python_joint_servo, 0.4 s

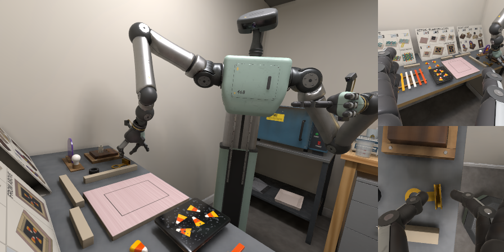R joints -45 127 -8 124 -54 -13 -15, 261 -554 53, -21 -42 -88, -90 43 0, 34, tips 0 -29 145, 23 101 131, 0 22 146, -23 103 129. L joints -5 32 28 143 -66 13 154, 424 137 346, 47 -88 -7, -88 -47 -5, 126, tips 0 76 145, 23 -74 147, 0 -74 147, -23 -74 147. Torso joints 822. Base. Camera 1000 -162 338, -98 -14 -17, -16 98 8
right.servo_j([-0.787, 2.218, -0.146, 2.162, -0.946, -0.235, -0.269])
right.gripper.move(0.034)
right.move_thumb(0.000, -0.029, 0.145)
right.move_index(0.023, 0.101, 0.131)
right.move_middle(0.000, 0.022, 0.146)
right.move_ring(-0.023, 0.103, 0.129)
left.servo_j([-0.092, 0.563, 0.494, 2.493, -1.156, 0.223, 2.680])
left.gripper.move(0.126)
left.move_thumb(0.000, 0.076, 0.145)
left.move_index(0.023, -0.074, 0.147)
left.move_middle(0.000, -0.074, 0.147)
left.move_ring(-0.023, -0.074, 0.147)
torso.move(0.822)
base.move(0.000, 0.000, 0.000)

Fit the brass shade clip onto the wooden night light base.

right.servo_j([-0.795, 2.217, -0.140, 2.156, -0.943, -0.236, -0.270])
right.gripper.move(0.028)
right.move_thumb(0.000, -0.024, 0.145)
right.move_index(0.023, 0.102, 0.131)
right.move_middle(0.000, 0.021, 0.146)
left.servo_j([-0.092, 0.563, 0.493, 2.493, -1.156, 0.223, 2.680])
